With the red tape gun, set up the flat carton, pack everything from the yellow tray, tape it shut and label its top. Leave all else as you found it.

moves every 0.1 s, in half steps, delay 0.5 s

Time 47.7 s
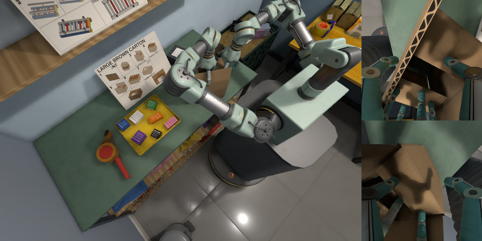C566 R554694414476597496561512422104t500440646i552530646m448530647e625640457 L527691403499600501407499536104t500559647i553469647m448470646e497621341

R484500448502550500500 L484504504498552500500
R480500450502550500500 L484504506498552500500
R476500450502550498500m502502499 L484506508498552500500
R472500452502550498500 L486504508498552500500
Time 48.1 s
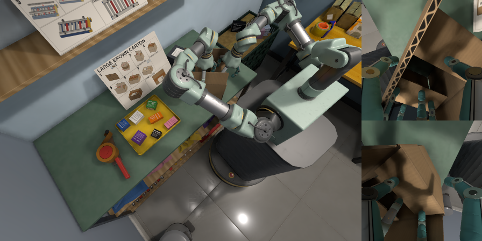C566 R553694406476597502538511408104t500440646i552530646m448530647e618638454 L525691403500600501420499560105t500560647i552470646m448470646e496621339

R470500454502550498500 L486504510498552500500
R468500458502550498500 L488504510496552500500
R468500462504548498500 L490506510496548500500
R476500472502534498500m502502500 L494506508496536500500i497503500
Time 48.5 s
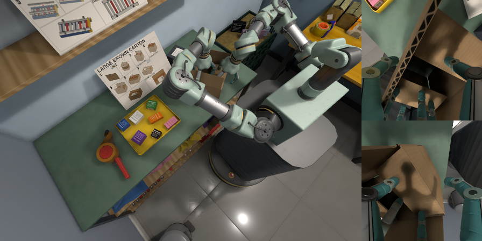C566 R551694399477597508512511401104t500440646i552530646m448530647e609637448 L522691404500600501439499579105t500560647i552470647m448470646e495621339

R486500482
R494500490502508498500
Rm503502500
hold
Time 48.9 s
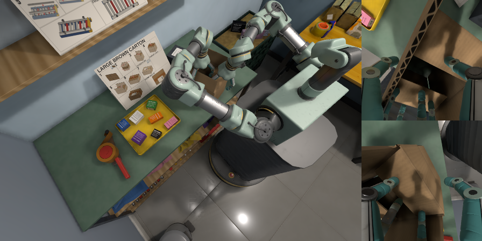C566 R546694392480597514485511402104t500440646i552530646m448530646e600636440 L520691405500600502462498593105t500560647i552470647m448470646e495622339

R502500498 L502504502
hold
Rt500505500i496497500m505499500 L504504500
Rt500512500i489494500m511494500 L510508492498500502500
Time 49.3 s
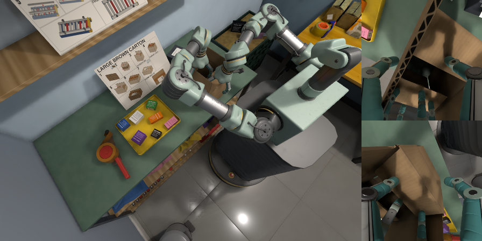C566 R543694389483597517469511405104t500440646i552530646m448530646e595635435 L519691406500600501477499597104t500560647i552470646m448470646e495622339

Ri489494500 L514510484498498502500
R502500498502498498500t500510500i489494500m511494500 L516510484
R504494498i490494500m511494500 Li497502501
R512458498t500504500i495497500m511494500 Li498501501
R522414498t500509500i496497500m510495500 Lt500497500i498500501
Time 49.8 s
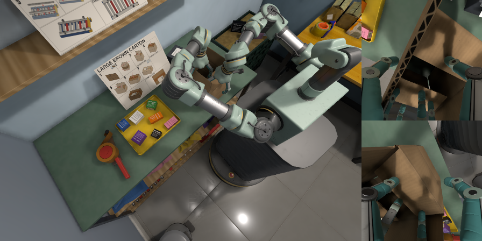C566 R543694389483597517469511406101t500441646i550529646m449530647e595635435 L519691406500600501477499597105t500560647i552470646m448470646e495622339

R528378500t500504500i497498500m505498500
R534366506498502498500t500505500m503499500 L504504496t500496500i499499500
R540386534488514500500t500500501i499499500 Li500499500
R544416566474528500500t500513498i485491496m517491495 Lt500497501i500498500
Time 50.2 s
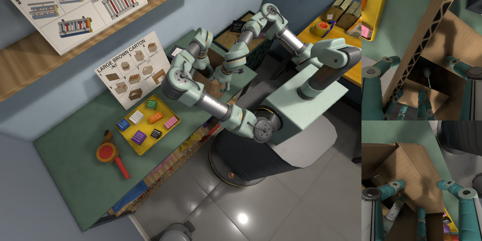C566 R543694389483597517469511406075t500453646i537522647m459523647e595635435 L520692404500600501477499597104t500562646i551472647m448470646e495622339

R548448602460542502500t500503500i499499500m501500500
R550472626452550502500t500509498i490495498m509495498 Li501498500
R551488636446556502500t500496501i506504502m492504502
R547498632448556502500i505503501 Lm500499501
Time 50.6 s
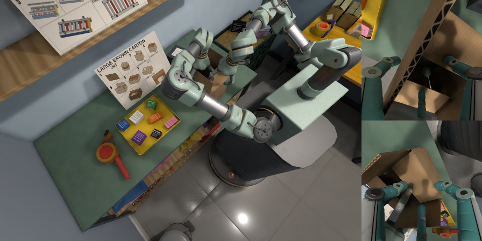C566 R546677389483597518469512406064t500459646i534520647m466519647e599625433 L520692404500600501476499597103t500560646i550472647m448470646e495622339

R538514610458546502500
R526530584472532502500 L502504496498500500500t500499500
R512548556 Li500500499
R500556532494508500500
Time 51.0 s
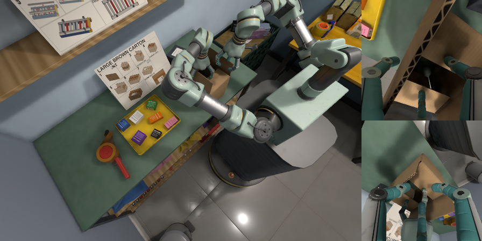C566 R553669404484599501450493414047t500466646i527515645m474515645e612625444 L521692404500600501476499597103t500559647i551470647m448470646e495622339

R492546510
R486528494 Li501500500m500499500
R480514482498500502500
R474510474496500504500 Lt500499499
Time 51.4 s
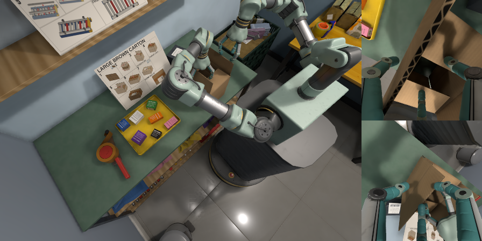C566 R558671420482597483432475431059t500462647i532519646m468519647e627636457 L521692404500600501476499597104t500559647i552469647m448470647e495622338

R472512472494500506500m500501500 Li500501500m500499499
R472516472492500508500
R474520472492500508500m500502500
R476524472492498508500m499504500 Lt500500501m498500500
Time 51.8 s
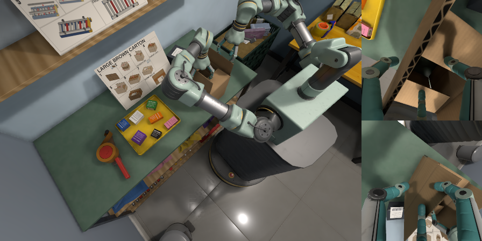C566 R557678422481597482430474433059t500462647i532519646m467518647e629643460 L521692404500600501476499597104t500559647i552469646m448470647e495622338

R476528474492498508500i500503501m499505501 Li499500500
R480532476492498508500i501504501 L502502498t500501500m497500500
R482534478494500508500i501505501m499506502 L502492498t500502500
R486536482494500506500m499506502 L500478496e510484502
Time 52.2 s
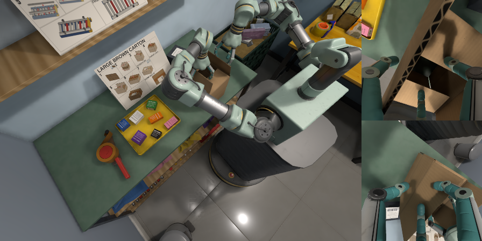C566 R553680419478595479431470434058t500462647i533517646m468516646e626645459 L521692404500600501476499597103t500559646i553470646m450469646e495622338

R490536486494500506500i501504501 L498462494i498500501
R492536488494500506500m498504501 L496448492m498500501
R496536490494500506500i502501501 L498440492i498501501
R498536492494498506500m497501501 L498438494m501501500
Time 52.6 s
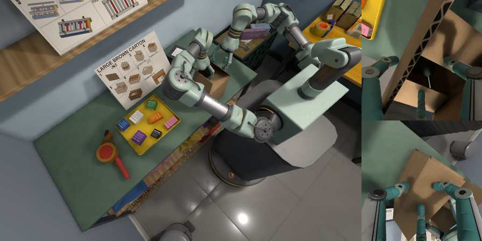C566 R549683415474593475433464435058t500462647i532518646m468517646e624650459 L521692404501600501476499597104t500559646i553470646m449470646e495622338

R500534496494498506500i502498501m497499501 L500442498i500501500
R502530498 L502450500i501500500
R502524500496500502500m498498501 L504466502
Ri502496500m498497500 L508480504
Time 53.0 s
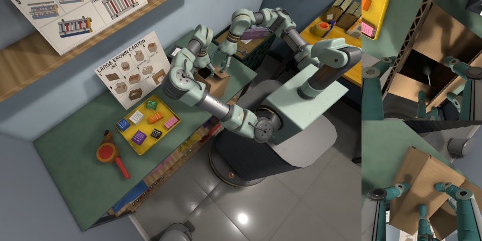C566 R547688413470591472434459437061t500462647i532522647m468522647e623656460 L520687403500600501476500597106t500560647i552470647m446469647e496620337

R502512498m497496500 L510492508
Ri503495500 L514496510
Ri503494500m497495500 L516498514
Rm497496501 L520500516
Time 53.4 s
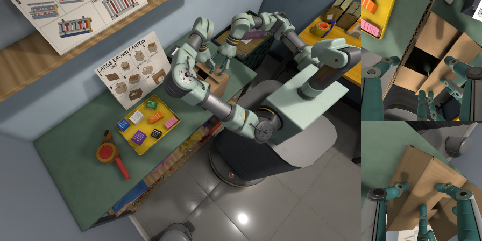C566 R547692413467589469436455438062t500462647i532523647m468523647e625662461 L520679403500600500476500597104t500560647i551471647m448470646e498615335

Ri503495500m497496501 L524502520
L526506522
Ri504496501m496497501 L528510524i496502500
Rt500501500 L528514524i494503500
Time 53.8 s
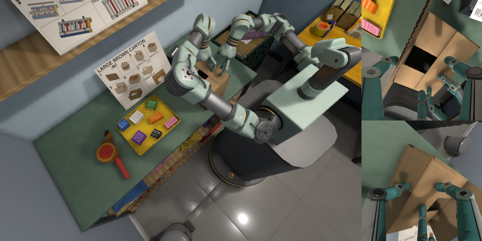C566 R547693413467589468436454438060t500462647i532521646m468521646e625664461 L521677404500600500476500597105t500560647i553470647m448470646e499614336

Rt500502500 L528520524i491505500
R502508498m496499501 L526526522i488506501
Ri504498501 L524532520i486508502
Rt500503499m496500501 L520536518i484509502
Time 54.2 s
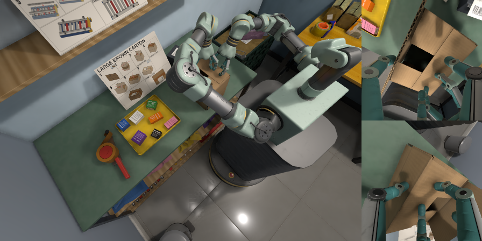C566 R547693413466589468436454438059t500461647i532519646m468518646e625664461 L524678407500600500476500597108t500560647i557467646m448470646e501614340

Rt500504499i504499501 L516538514i484509502
Ri505499501m496501501 L512540510i484509502
L508538506i486508502
Rt500504499i505499501 L504536502i489506502
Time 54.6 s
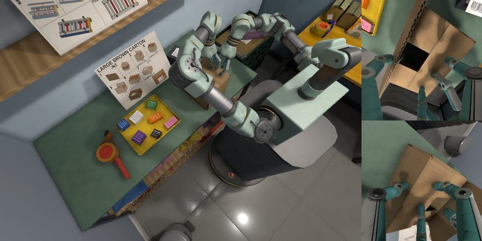C566 R547693413466589468436454438059t500460647i532517646m468517646e626664461 L528680410499600500476500597110t500560647i560466644m448470646e502614345

Rm495500501 L502532500i491505502
L500528498
L500520498i495504502
Rt500503500m495500502 L500514498i496503502
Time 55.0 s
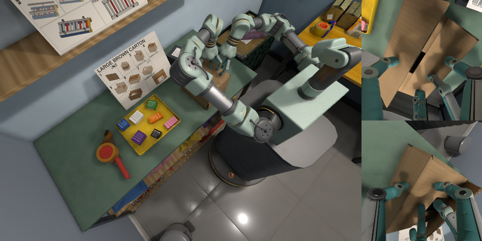C566 R547693413466589468436454438059t500461647i532518646m468518646e626664461 L530685412499600499476500597104t500560647i551470645m448470646e503617348

L500510498i498502501
Ri505498501 Li499501501
Li499501500
Li500501500
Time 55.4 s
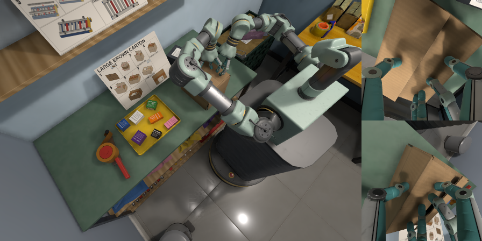C566 R547693413466589468436454439059t500462646i532519646m468519646e626664461 L530689413499600499476500597101t500560647i547473647m448470646e502619350

Rt500501500i504497501m496498500 Li501500500
Ri503497501 Li501500500
Ri503496501m496497500 Li502500500
Rt500500499m497497500
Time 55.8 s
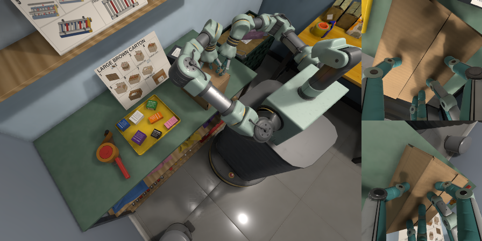C566 R547693413466589468436453438060t500463646i534520647m467520647e626664461 L530690413499600500476500597101t500561647i547472648m448470646e501620350

R504504500t500499500m498496500 Li503499500
R510494506i502496500 Li503499500
R520480516m499496500 Li504499500
R534460528t500499500i501495500
R544440538m501497499 Li505498500
R556416552i497501499m503501499 Li505498500
R564398560i497503499 Li506498500
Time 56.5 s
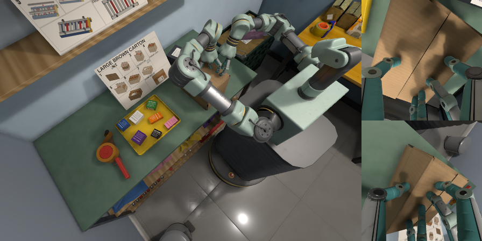C566 R547693413467588468436453438062t500463646i534520647m465520647e625664461 L530690413499600500476500597102t500560647i549471647m448470646e501620350

R564394566502492500500m502503500 Lm499500501
R556402566506482500500
R538424562510460502500
R520444560516442502500
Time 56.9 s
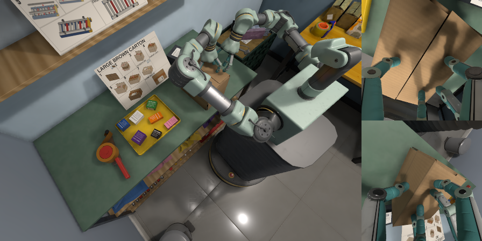C566 R552687417467589468436454438061t500462646i536516647m464516647e629661462 L530690413500600500476500597103t500560647i550471647m449470646e501620349

R506460554520428502500
R496470552522420502500 Lm498500501
R492474550522418502500 Lm497501501
R492476550522416502500
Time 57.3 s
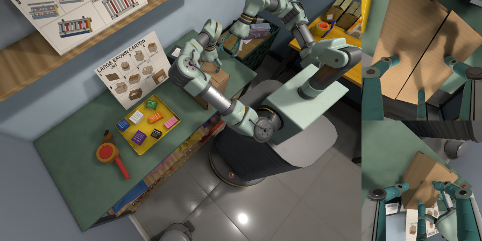C566 R561672428468589468439455435060t500462646i533518646m467519646e639651464 L530690413500600500476500597104t500560647i552470647m449470646e501620349

R492476550522416502500
R494478550524416502500 L498506496
R494478550524416504500 L500496496m497501500
R494478550524416504500 L500484496
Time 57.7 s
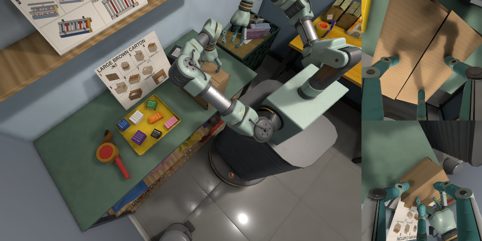C566 R563666436479592467468462413060t500462646i533519646m467519646e639641462 L530690413500600500476500597104t500560647i553470647m449470647e501620349

R494478550524416502500 L500466496
R494476550524416502500 L500452496i502500499
R494476548524416502500 L500430496i500500499m499499499
R496476548522416502500 L500410496t500498500i498501500m501499500
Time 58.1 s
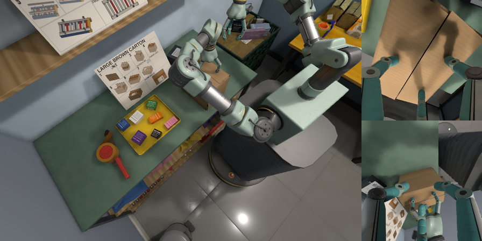C566 R562663444492596472509472404060t500462646i533519646m467519646e633630457 L530690413500600500476500597105t500560647i553470647m449470647e501620349

R496478548522416502500 L502394498t500493500i491504501m508503500
R498480546522420502500 L504392498t500492500i490505501m510504500
R500484534516440502500 L504418498t500493500i490505501m510505500
L502450498t500505500i502498500m497497500
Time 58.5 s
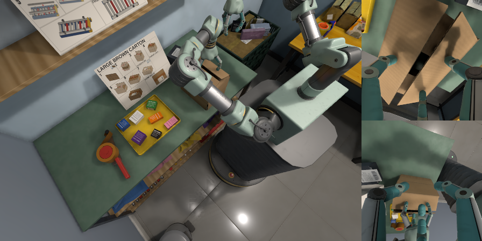C566 R561660453501598482550484415060t500462646i533519646m467519646e628621451 L530685413500600500476500597109t500561646i557468646m446471647e502618348

L502478498i505497500
hold
hold
R502498498
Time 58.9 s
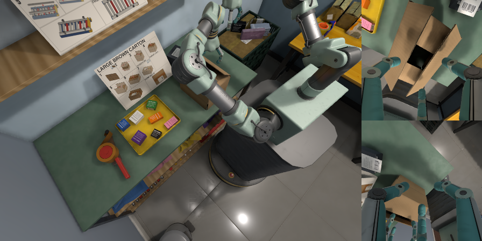C566 R560657461505600495582493443060t500462646i533519646m467519646e623616445 L530670412500600500476500597093t500554647i548472647m453473647e506611346

hold
hold
hold
R502500496 L500498498
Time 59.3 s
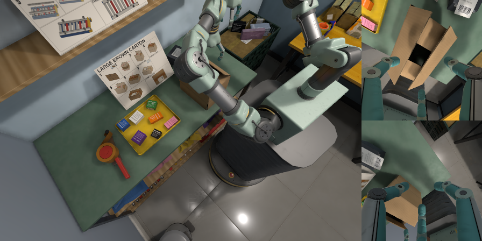C566 R560657463505600498587494451060t500462646i533519646m467519646e622614444 L530666412500600500476500597103t500560647i551470647m449470647e508608345

hold
hold
R502498496
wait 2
Rt500512500i504503500m480511500
Rm482510501
